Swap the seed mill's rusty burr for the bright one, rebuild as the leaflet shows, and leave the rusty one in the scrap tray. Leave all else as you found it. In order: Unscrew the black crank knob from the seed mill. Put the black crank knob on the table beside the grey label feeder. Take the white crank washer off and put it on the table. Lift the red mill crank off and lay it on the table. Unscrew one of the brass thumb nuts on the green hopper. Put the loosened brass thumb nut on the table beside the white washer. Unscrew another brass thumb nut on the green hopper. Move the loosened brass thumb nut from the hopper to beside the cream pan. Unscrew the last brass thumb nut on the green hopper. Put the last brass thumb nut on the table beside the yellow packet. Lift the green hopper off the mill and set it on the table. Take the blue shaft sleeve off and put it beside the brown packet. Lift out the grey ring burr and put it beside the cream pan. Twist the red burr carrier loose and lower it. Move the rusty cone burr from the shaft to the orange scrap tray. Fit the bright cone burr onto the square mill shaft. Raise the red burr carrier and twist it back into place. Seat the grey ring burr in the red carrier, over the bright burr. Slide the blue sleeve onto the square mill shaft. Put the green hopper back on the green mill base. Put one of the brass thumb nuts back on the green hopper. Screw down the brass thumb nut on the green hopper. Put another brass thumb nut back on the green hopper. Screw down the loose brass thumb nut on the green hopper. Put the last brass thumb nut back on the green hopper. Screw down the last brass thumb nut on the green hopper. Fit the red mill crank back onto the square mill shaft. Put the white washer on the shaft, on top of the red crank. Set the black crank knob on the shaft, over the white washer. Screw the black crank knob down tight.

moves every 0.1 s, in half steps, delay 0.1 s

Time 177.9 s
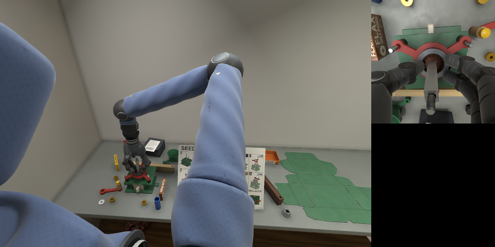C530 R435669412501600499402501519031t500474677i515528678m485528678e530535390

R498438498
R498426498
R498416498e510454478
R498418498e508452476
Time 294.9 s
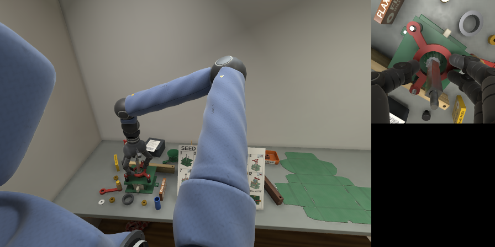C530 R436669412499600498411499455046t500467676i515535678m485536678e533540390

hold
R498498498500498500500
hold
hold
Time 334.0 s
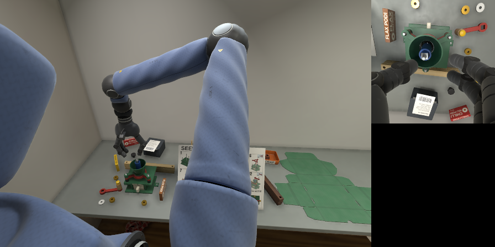C530 R427641414500600499400500505049t500464677i515535678m485535678e521516383

R414536516500498500500t500511497i500491498m500491498e416534530
R423562514500498500500t500523492i500481495m500482495e425550533
R437580512t500504500i500496500m500497500e435560531
R447590510502498502500t500493503i500504502m500503502e443568531
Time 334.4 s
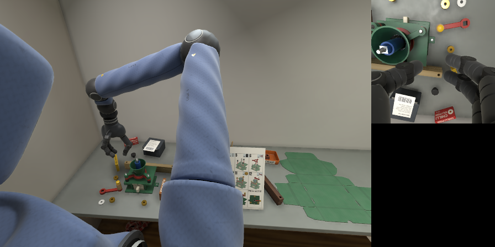C530 R409651419501600498400501504018t500481672i515522675m485522675e503526389

R455592509502496502500e450568528
R460592505e454568525
R466590504i500502500e459568522
R474578503502498500500m500501500
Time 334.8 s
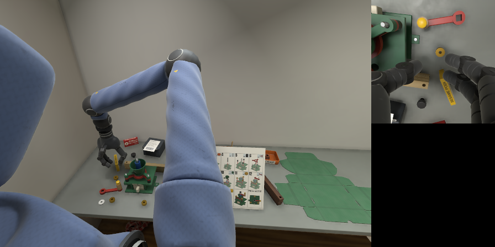C530 R400672421501600498400501502037t500470677i515529678m485529678e492540394

R484564501
R492544500
R498530498
R500518500
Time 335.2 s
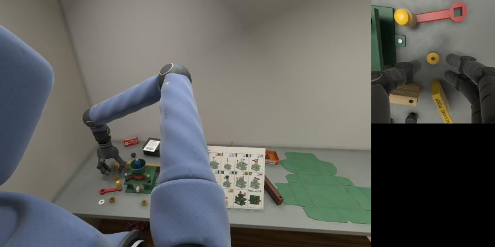C530 R396685421501600499400501501037t500469677i515529678m485529678e488548396

R500508498
hold
hold
hold
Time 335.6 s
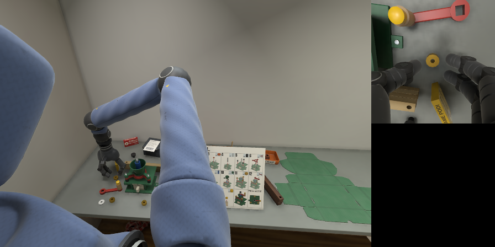C530 R396687421501600499400501501037t500469677i515529678m485529678e488549397

hold
R502498500
hold
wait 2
R500508498
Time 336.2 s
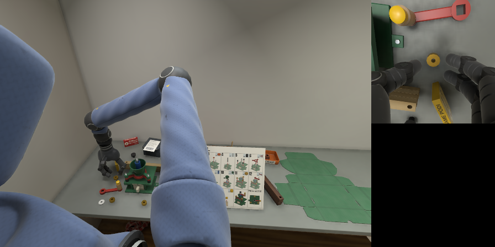C530 R397687421501600499400501501037t500469677i515529678m485529678e488549397

R502518498
R502526500e499518504
R500530500e497520505
R500524498e497522505
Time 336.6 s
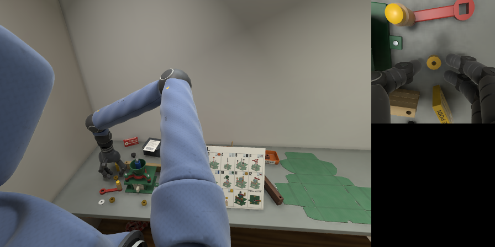C530 R397692422501600499400501501037t500469677i515529678m485529678e488552398

R500516498e501518504
R500506498e500510502
Re500502500
hold
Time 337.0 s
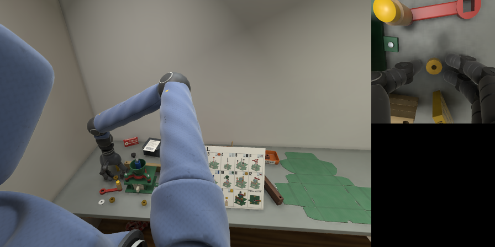C530 R397695422501600499400501501037t500469677i515529678m485529678e488554398

R498500498500500500500
Rt500504500i500496500m500496500
Rt500505500m500496500
Ri500496500m500496500
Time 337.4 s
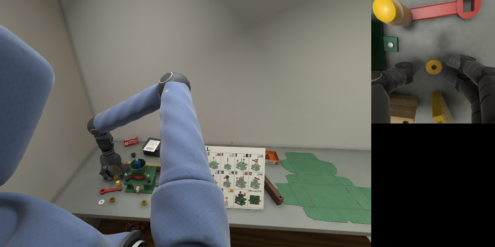C530 R397695422501600499400501501033t500472677i515527678m485527678e488554398

Rt500505500i500496500m500496500
Rt500505500i500496500m500496500
Rt500505500i500496500m500496500
Rt500505500i500496500m500496500
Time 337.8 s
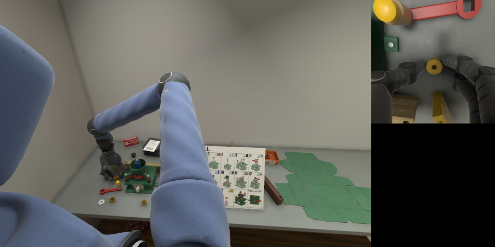C530 R397695422501600499400501501024t500476677i515523678m485523678e487554398

Rt500505500i500496500m500496500
Rt500505500i500496500m500496500
R497500496t500506499i500496500m500496500
Rt500501499i500501500m500496500
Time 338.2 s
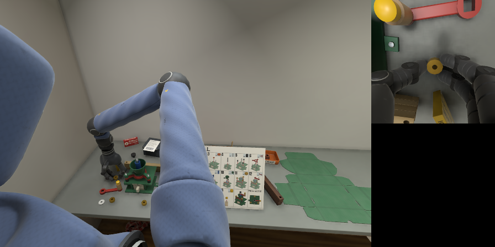C530 R397695422501600499400501501017t500480677i515520678m485518678e487554398

Ri500501500m500496501
Rt500502500i500499500m500501500
Rt500507498i500495499m500498499
Rt500511497i500492498m500496498
